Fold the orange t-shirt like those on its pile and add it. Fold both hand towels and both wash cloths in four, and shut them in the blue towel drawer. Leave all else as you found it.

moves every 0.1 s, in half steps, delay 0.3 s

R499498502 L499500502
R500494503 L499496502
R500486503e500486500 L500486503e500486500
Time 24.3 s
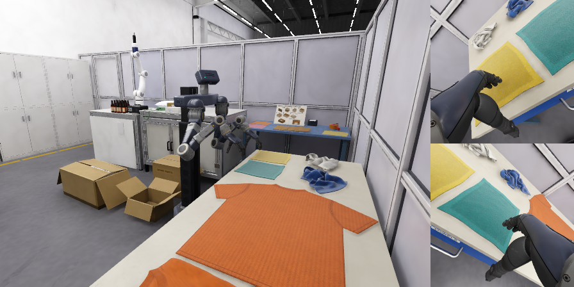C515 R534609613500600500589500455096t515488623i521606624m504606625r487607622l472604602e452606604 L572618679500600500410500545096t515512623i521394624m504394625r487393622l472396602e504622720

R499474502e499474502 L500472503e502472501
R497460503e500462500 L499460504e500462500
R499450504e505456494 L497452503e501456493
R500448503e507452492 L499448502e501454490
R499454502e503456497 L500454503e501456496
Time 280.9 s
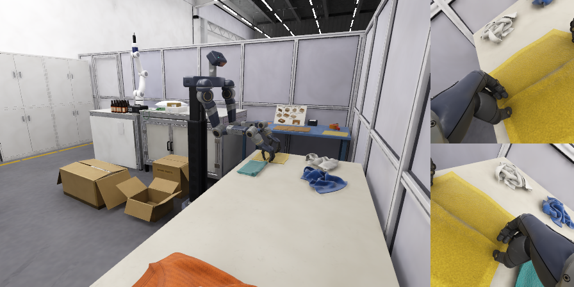C515 R595631645507599512594498467017t516529624i521559625m504562624r488561622l473563609e507588693 L618630694495599487413503549019t516473625i521442626m504437625r488439622l473432610e541594767

Rt499505500i500494500m500496501r500495500l500495500 Lt500493499i500506499m500505500r500505500l500506500
Rt499506500i500493499m500496500r500495500l500494500 Lt500492499i500506499m499500500r500505500l500506499
Rt500507499i500493498m500495500r500495500l500494500 Lt500496499i499502499m500501499r500505500l500508499
Rt500503499r500494500l500495500 Lt500483494i498508496m500505498r500505500l500508500
Ri500497499m500495500 Lt502469487i498515493m500510497l500506500
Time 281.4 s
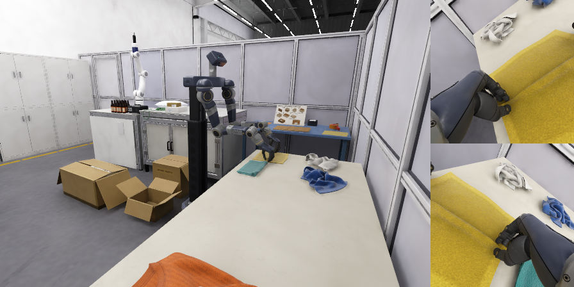C515 R596630645507599512594497467009t515531625i521553626m504556625r488554622l472555609e507588693 L618630694496599487413503549008t516468625i522449626m504441626r488447622l472441610e541594767

Rt500511497i499495498m500499499 Lt504459480i498520490m500512496
Rt502526491i499488495m500496497
Rt504539483i498481491m500493496 Li499521489r500501500l500501500
Rt504541480i497479490m500492496 Lt505460480m501506498
Li497524488m501506497
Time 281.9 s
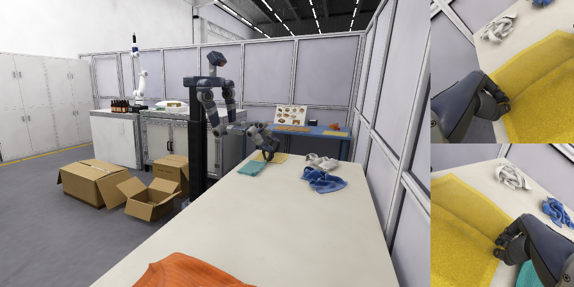C515 R596630645507599512594497467006t516531625i521550626m504552625r488548622l472549609e507588693 L618630694495599487413503549001t515466625i520451625m504449623r488452622l472450609e541594767

Rt504540480i497478489m501491496
Rt504541479
Ri497478489
Rm500491496r500499500
hold
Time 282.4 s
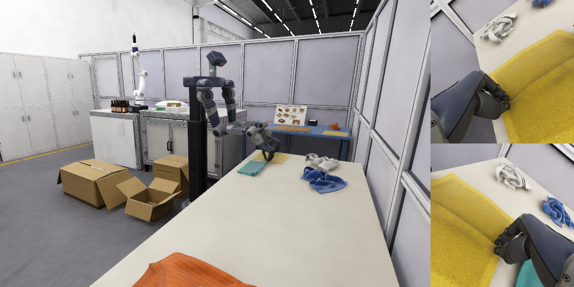C515 R595630645507599513594498467002t516534625i521550626m505551624r488548622l472549609e507588693 L618630694495599487413503549000t516464625i522449626m504449623r488453622l472451609e541594767

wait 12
R495486498 L497484504
R493462499 L497460504
R496444500i497477488 L498444501
R493440504 L495440503
R491442505500502500500 L493442504
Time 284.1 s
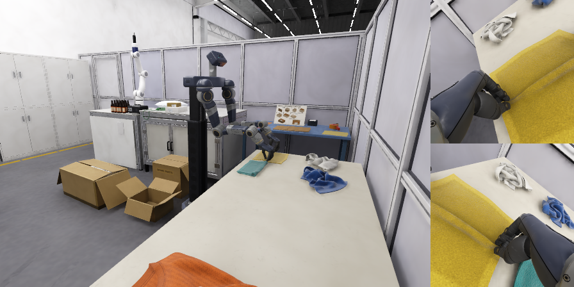C515 R595627645506599513594498467002t516534625i521550626m504551624r488547622l472549609e507588693 L618627694495599487413502549000t516464625i522449626m504449623r488453622l472451609e542594766

R489446505t504541479m501491495 L493446504500502500500
R488448506500502500500e513490512 L491448505
R482450509500504500500 L488448506500504500500
R477450512500504500500 L480450510500504500500
R471450513500504500500 L475452513500504500500m500506497
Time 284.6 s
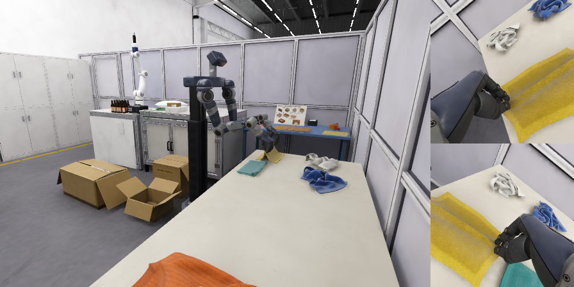C515 R593612646507599512594498466001t516534625i522550626m504551624r488547622l472549609e510586695 L616612695495599487413502550000t516464625i522449626m504449623r488453622l472451609e545593765

R465452515 L473452514500504500500
R468458516501504502500 L473456514501504502500
R479474511 L482474509
hold
hold
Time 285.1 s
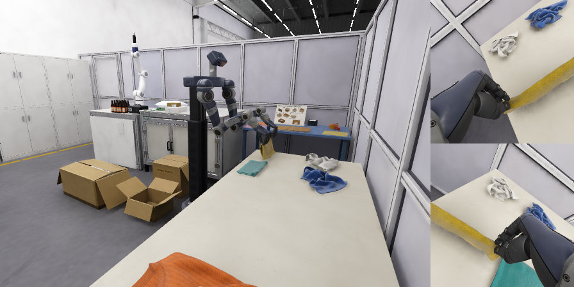C515 R586600650507599512593498463001t516534625i522550626m504551624r488547622l472549609e508586697 L611600698495599487415502553000t516464625i522449626m504450623r488453622l472451609e546593765

hold
L498498501
hold
hold
R500500500
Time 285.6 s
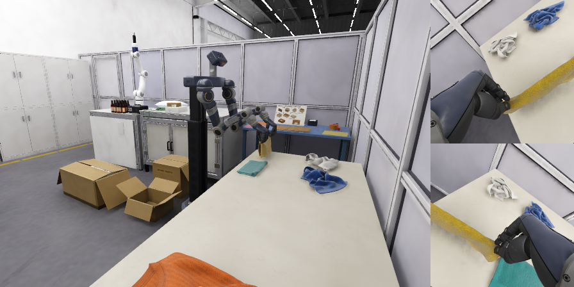C515 R585598650507599512592499462001t516534625i522550626m504551624r488547622l472549609e508586697 L610598699494599487415501553000t516464625i522449626m504450623r488453622l472451609e546592765

hold
hold
hold
hold
hold
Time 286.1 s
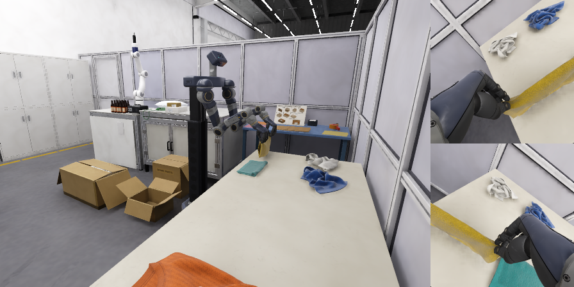C515 R585598650507599512592499462001t516534625i522550626m504551624r488547622l472549609e508586697 L610598699494599487415501553000t516464625i522449626m504450623r488453622l472451609e546592765

Lt504461479
hold
hold
hold
hold
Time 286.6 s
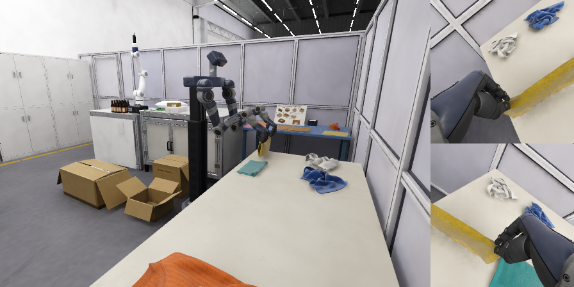C515 R585598650507599512592499462001t516534625i522550626m504551624r488547622l472549609e508586697 L610598699494599487415501553000t516464625i522449626m504450623r488453622l472451609e546592765

hold
hold
hold
hold
hold
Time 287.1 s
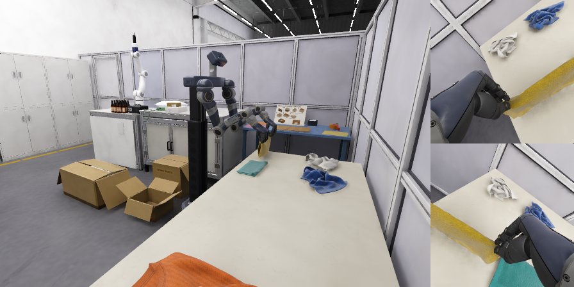C515 R585598650507599512592499462001t516534625i522550626m504551624r488547622l472549609e508586697 L610598699494599487415501553000t516464625i522449626m504450623r488453622l472451609e546592765

hold
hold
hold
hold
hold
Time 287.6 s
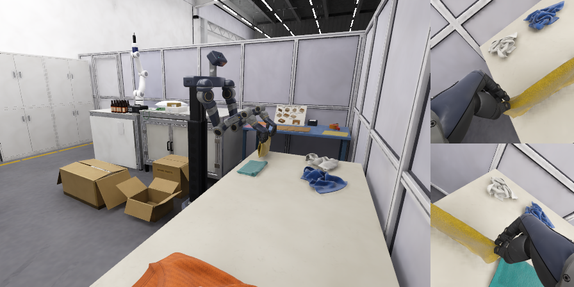C515 R585598650507599512592499462001t516534625i522550626m504551624r488547622l472549609e508586697 L610598699494599487415501553000t516464625i522449626m504450623r488453622l472451609e546592765

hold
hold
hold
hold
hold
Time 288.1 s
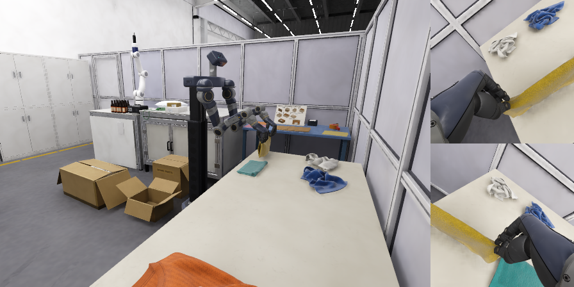C515 R585598650507599512592499462001t516534625i522550626m504551624r488547622l472549609e508586697 L610598699494599487415501553000t516464625i522449626m504450623r488453622l472451609e546592765

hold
R472500512 L475500513
R449502523e443522498 L450500525
R439502531e428526490 L439500531
R439502531e420526475 L439502531
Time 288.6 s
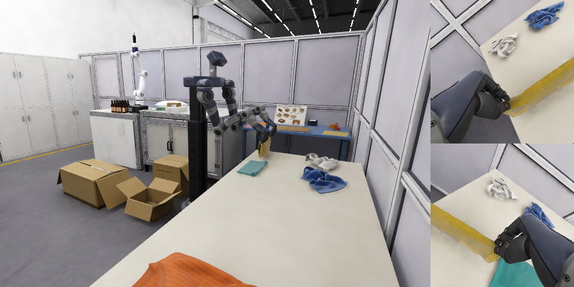C515 R583598651507599512592499462001t516534625i522550626m504551624r488547622l472549609e506587697 L608598700494599487415501553000t516464625i522449626m504450623r488453622l472451609e544593765

R443506529e411526453 L443506529
R444508526e400524418 L445508528
R447506524500500500500 L448508526
R452506524e402494359 L449508523
R448512526e410474366 L447510524
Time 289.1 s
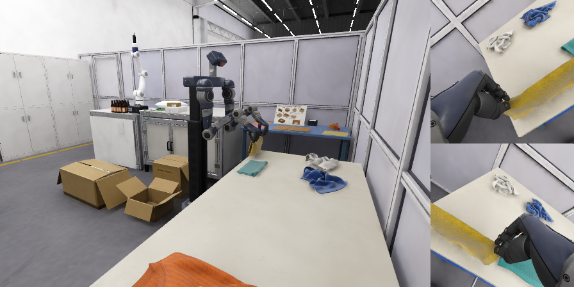C515 R568599659507599512592498462001t516535625i522550626m504551624r488547622l472549609e481594685 L592599708494599487415502553000t516464625i522449626m504450623r488453622l472451609e528595771

R439518531 L442516532
R441524530 L446522530
R459530521503498501500 L462528522
R485538510504498503500 L487536509502502504500
R512548496504500507500 L512548496503502505500
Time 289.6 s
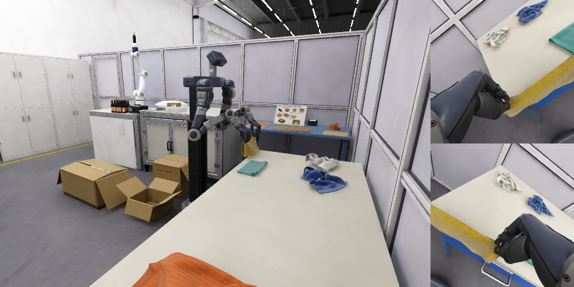C515 R553603666507599511592497462001t516535625i522550626m504551624r488547622l472549609e456587652 L578603715494599487415502553000t516464625i522449626m504450623r488453622l472451609e508592779

R532546484503500510500e528518520 L533546486504500507500
R546526477505500511500e553534543 L545528477505498511500
R546510477505500511500 L545510477505500511500
R537502481505500509500 L538502483505500509500
R529500486503500505500 L531500486504500507500
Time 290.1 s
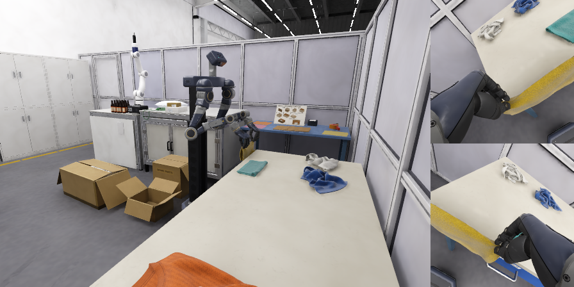C515 R557613664501599515592505462001t516535625i522550626m504551624r488547622l472549609e459589654 L582613713488599490415495553000t516464625i522449626m504450623r488453622l472451609e511593777

R526500485500500504500 L527500486503500505500
R528504484502500508500e599504652 L530500485504500504500
R537508484505500511500e625482645 L539504480506500508500
R549506477506500512500 L548508476506500512500
R554510473505500515500 L554512473508500516500
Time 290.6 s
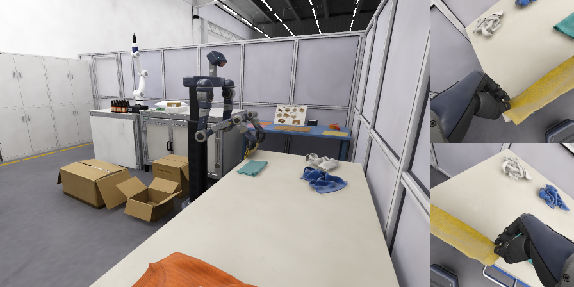C515 R566615660494598519592513463001t516534625i522550626m504551624r488547622l472549609e480594684 L591614708481598494416487553000t516464625i522449626m504450623r488453622l472451609e527595772

R556514469506500517500 L554516470508500516500
R554518470508500516500 L553518471508500516500
R553520471508500516500 L552520474509500518500
R551524472509500518500 L552522474510500520500
R551526472510500520500 L551526472510500520500
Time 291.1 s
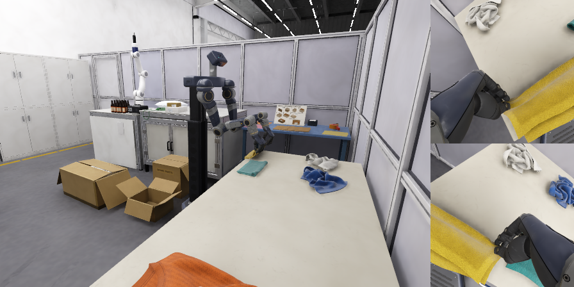C515 R580618653479594527589530464001t516534625i522550625m504551624r488547622l472549609e513584697 L605618701467594502419471551000t516464625i522449626m504450623r488453622l472451609e549592763

R551528472511500521500 L552528474510500520500
R547528474508500521500 L550528475510500520500
R530516485504502512500 L530518485506498512500
R509504495
R496498502500500500500
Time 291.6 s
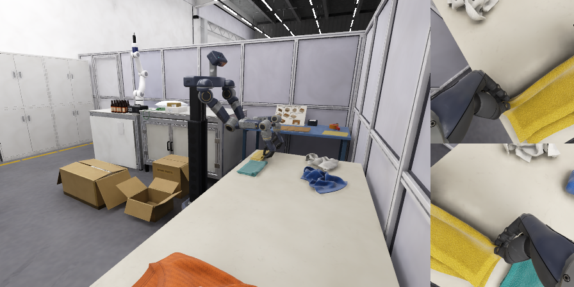C515 R594626645461585536581550469001t515534625i522549625m504550624r488547622l472549609e534572684 L619625694449585511428450548000t516464625i522450626m504450623r488453622l472451609e569580752

hold
L498500501
hold
hold
L500498500
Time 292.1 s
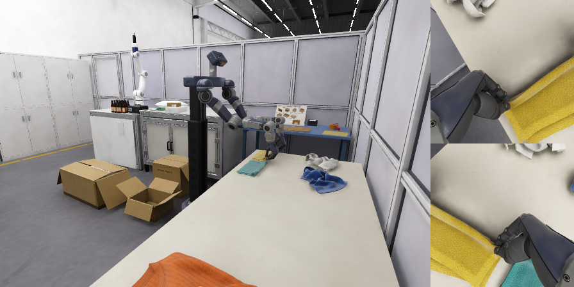C515 R595626645460584536580551469001t515534625i522549625m504550624r488547622l472549609e535570682 L620626693447584511428449547000t516464625i522450626m504450623r488453622l472451609e570579751

R498498501 L501498502
hold
hold
hold
Rt504539481i497480490m500494497r499502500l500501500 Lt504463481i497521489m501504498r500498500l500499500
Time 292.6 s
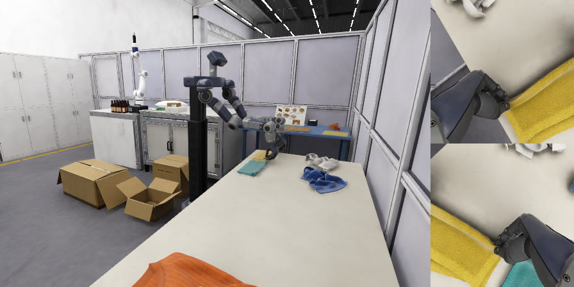C515 R595626645460584536580551469001t515534625i522549625m504550624r488547622l472549609e535570682 L620626693447584511428449547000t516464625i522450626m504450623r488453622l472451609e570579751

R498498501499500498500t502522491i499496498m500505500r499508500l498510501 Lt502480491i499504498m500494501r499488501l498491502
Rt500496499i500517501m500519502r498526502l498523501 L498498501499500498500t500506499i500484500m500480502r499478502l499476501
Rt500481500i500524501m500524501r500526501l500524500 Lt499522500i499477500m500476502r499469501l500474500
Rt499475500i499526498m501520500r500522500 Lt500527501i499478499m500481501r501480499
R500498500499500498500t500483500i499516499m500512500r501510498l501509499 Lt500518501i499485499m500490500r501490498l501491499
Rt500495500i500506499m500504500l501506499 L499498498499500498500t500505500i500494499l501495499
hold
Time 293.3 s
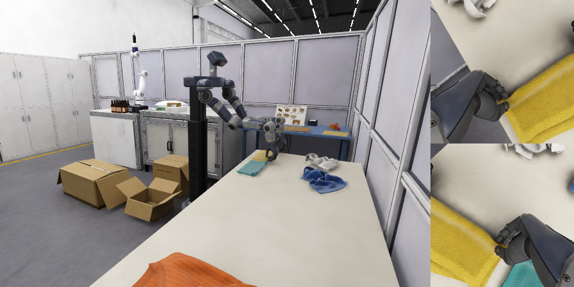C515 R596626645461585536580551468029t515525625i522568627m504571625r486571623l471572610e535571683 L621626693448585511428449547029t515474624i521432626m504429625r487426623l471427610e570579751

Rt500501500i500499500
R497498499499500498500
L498498501499500498500
hold
R498498501499500498500
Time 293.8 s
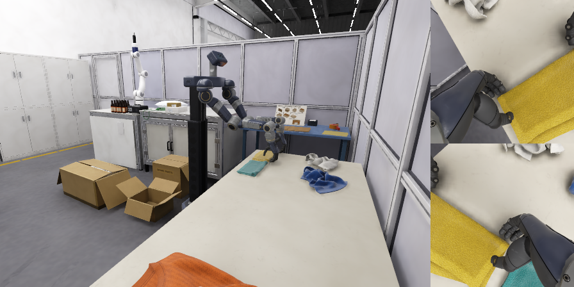C515 R596626645461585536581550468048t515516624i521578625m504578625r487578622l472580609e535571683 L621626693448585510427450547047t515485624i521422625m504422625r488422622l472420609e570579751

L498498501499500498500
hold
hold
hold
hold
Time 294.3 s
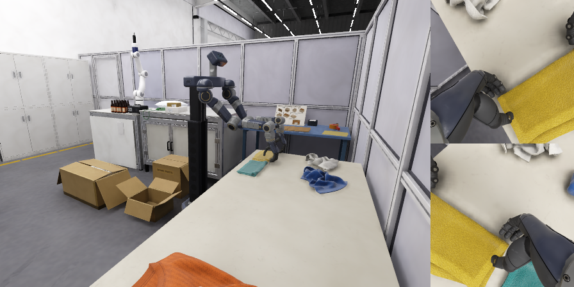C515 R596626644463586535581549468047t515516624i521578625m504578625r487578622l472580609e534571683 L621626693450586510427451547047t515485624i521422625m504422625r488422622l472420609e569579752

hold
R496498502
L496498502
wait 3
R500470500494500488500e495502521 L499468498494500488500e496508513
R502440499487500475500e483510538 L502440499487500475500
R496432500485500470500e474518538 L500434504485500470500
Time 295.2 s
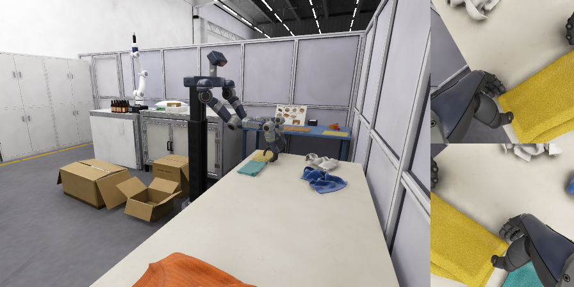C515 R596626645463586535581549468047t515516624i521578625m504578625r487578622l472580609e534571683 L621626693450586510427451547047t515485624i521422625m504422625r488422622l472420609e569580752

R489438496485500470500e468522530 L498438510485500470500
R485444488485500470500e466522522 L499442516485500470500
R483446480484500468500e466522517 L503446523484502468500
R478450475484500468500 L506450530484502468500
R476456474486500471500 L507456532486500471500
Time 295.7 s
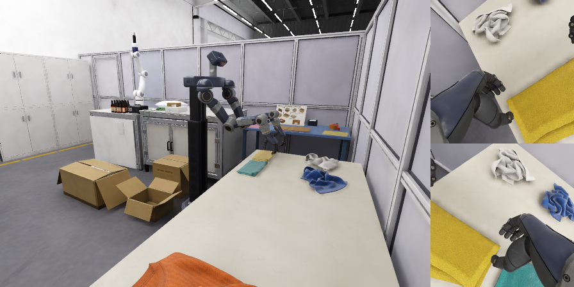C515 R596610643487597522591520463047t515516624i521578625m504578625r487578622l472580609e527576693 L622610694475597497417480552047t515485624i521422625m504422625r488422622l472420609e562586759

R483472484492500484500 L504472521492500484500
R493490495497500495500 L500490509497500495500
hold
hold
hold
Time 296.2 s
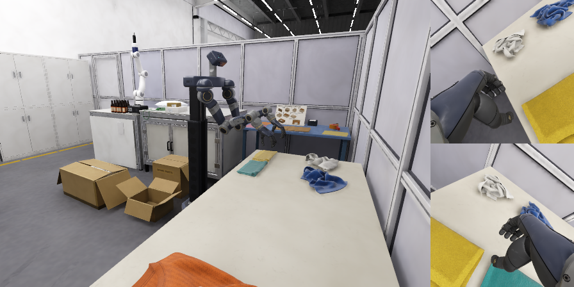C515 R592601638507599512592498462047t515516624i521578625m504578625r487578622l472580609e519581694 L625601700494599487416502554047t515485624i521422625m504422625r488422622l472420609e554590764

hold
R506498517495486498500t500493500i500507500m500507500r500507500l500507500 L494494519498504496500t500508500i500492500m500492500r500492500l500492500
R517496534492470497500 L492490538499506494500t500516500i500484500m500483500r500484500l501487499
R521494541490466498500 L493488548499508494500t500516500i500484500m500483500r500483500l501487498
R520494539489466496500t500498500 L493488548499510494500
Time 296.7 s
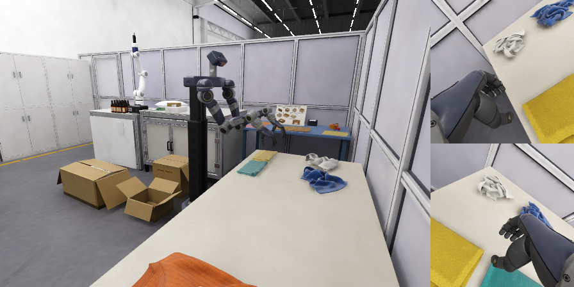C515 R593601639507599511594497466050t515515624i521579625m504579625r487579622l472582609e519581694 L624601701495599487416503555050t515486624i521420625m504421625r488420622l472418609e553590765

R520494539489466496500 L494488546498508492500l500496498
R519494537489466496500 L493486544498508492500r500499500l499497499
R519494537489466496500 L491488545499508494500
R519494537489466496500e510494502 L492488547499508494500
R520494539488466499500 L492488547499510494500
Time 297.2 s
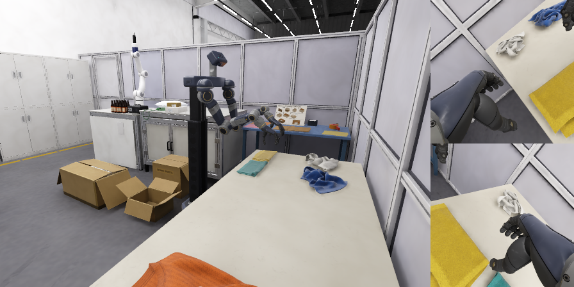C515 R599600649507600503600493498061t515509624i521584625m504585625r487585622l472587609e519582693 L623598714501599486421510561083t515502624i521404625m504404625r488403622l473406607e546592769

R521494541489468496500 L492488547498510492500
R517496538489468496500 L492488547498508492500
R517494538489466496500 L491488545499508494500
R519494537490466498500 L493488544499508494500
R519494537490466498500 L494488546499508494500
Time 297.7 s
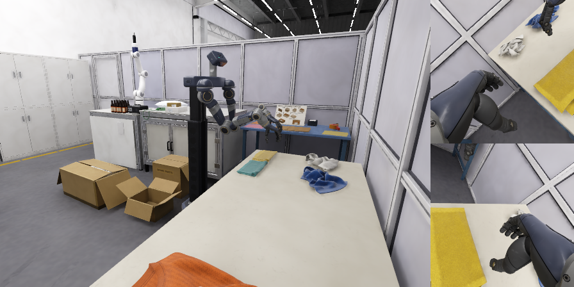C515 R605599659510599495595492530061t515509624i521585625m504585625r487585622l472587609e521581693 L622595727507598484427516567083t515502624i521404625m504404625r488403622l472403606e541594771

R518494536489466496500 L492486547499508494500
R517494538489468496500 L491486545499510494500
R517494538489468496500e517486503 L491488545498510492500
R519494537489466496500e520484503 L492488547498508492500
R519494537489466496500 L492488547499508494500
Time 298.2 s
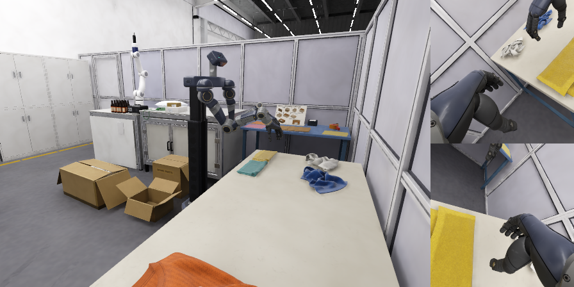C515 R611598670515598488580495559061t515509624i521585625m504585625r487585622l472587609e524578692 L621592739512598482434521572083t515502624i521404625m504404625r488403622l472403606e539594772

R515496535490470498500 L494488541499508494500
R508496521495480498500 L495492525
hold
hold
hold
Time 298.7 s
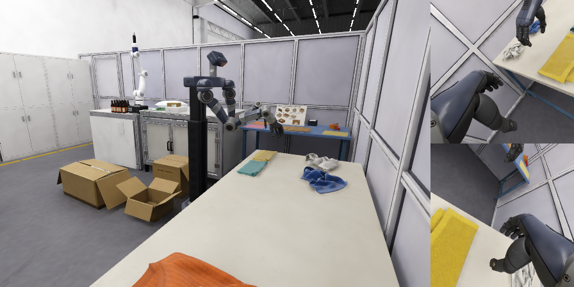C515 R616597679520597484561500580061t515509624i521585625m504585625r487585622l472587609e528575692 L620589750516597480441526576083t515502624i521404625m504404625r488403622l472403606e540594773

hold
hold
B506496500
B517489500
B529481500
